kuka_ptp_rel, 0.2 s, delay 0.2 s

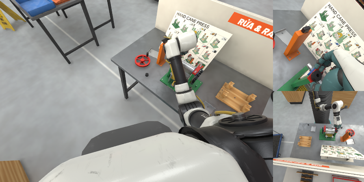R joints 20 18 101 -4 -91 34, 505 -386 210, 0 -1 -100, 80 -60 1, 33, tips 14 23 124, 24 71 125, 7 71 125, -10 41 65, -21 39 59. Torso joints 448. Base. Camera 55 -20 733, 47 -12 -87, -25 -97 0

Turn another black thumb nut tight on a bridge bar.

PTP_REL {A1 -0.58, A2 4.75, A3 -0.03, A4 11.45, A5 2.90, A6 -9.38}
GRIP(25.1)
SET_thumb({thumb_x 0.9, thumb_y 3.9, thumb_z 0.0})
SET_index({index_x 0.0, index_y -4.7, index_z 0.2})
SET_middle({middle_x 0.0, middle_y -4.9, middle_z 0.0})
